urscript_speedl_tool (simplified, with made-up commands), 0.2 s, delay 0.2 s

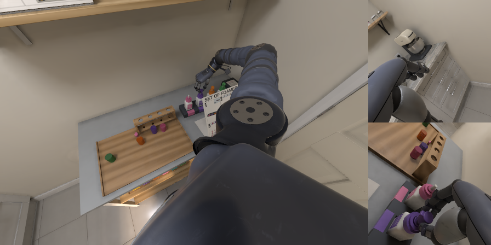R 112 542 642, -5 100 1, -91 -4 -42, 14, tips 15 32 124, 23 61 125, 6 59 125, -10 43 56, -22 41 51. L -553 318 -188, -33 94 10, 90 34 -26, 96, tips 15 12 123, 21 -106 124, 4 -106 125, -13 -107 122, -28 -104 102. Base. Head -54 55. Camera 708, 0 82 57, 100 0 0

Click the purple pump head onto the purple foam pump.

right: speedl(in_tool([0.001, -0.002, 0.004, 0.01, 0.00, 0.00]), a=5)
right: rq_move(254)
right: set_thumb([0.000, 0.000, 0.000])
right: set_index([0.000, 0.000, 0.000])
right: set_middle([0.000, 0.000, 0.000])
right: set_ring([0.000, 0.000, 0.000])
right: set_little([0.000, 0.000, 0.000])
left: speedl(in_tool([0.000, 0.000, 0.000, 0.00, 0.00, 0.00]), a=5)
left: rq_move(0)
left: set_thumb([0.000, 0.000, 0.000])
left: set_index([0.000, 0.000, 0.000])
left: set_middle([0.000, 0.000, 0.000])
left: set_ring([0.000, 0.000, 0.000])
left: set_little([0.000, 0.000, 0.000])
set_base([0.000, 0.000, 0.00])
set_head([0.00, 0.00])
